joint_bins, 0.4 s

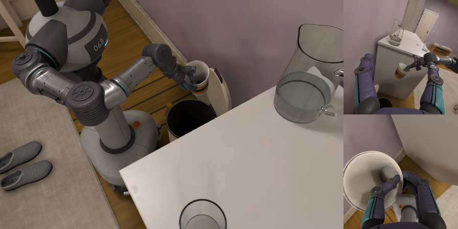R joints 96 22 87 94 69 66 -18, 430 -9 844, 50 23 -83, 14 -97 -19, 0, tips 0 -5 95, 8 4 96, -8 3 97. L joints 144 108 78 140 -78 -41 113, 282 227 1054, 83 -56 -7, -53 -81 23, 83, tips 0 50 96, 8 -49 97, -8 -49 97. Torso joints 187. Camera 624 -541 1526, -27 50 -83, 93 36 -8

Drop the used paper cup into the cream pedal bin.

88 97 110 114 82 104 145 2 128 128 128 128 128 128 128 128 128 127 129 127 129 128 129 127 255 128 128 128 128 128 128 128 128 128 129
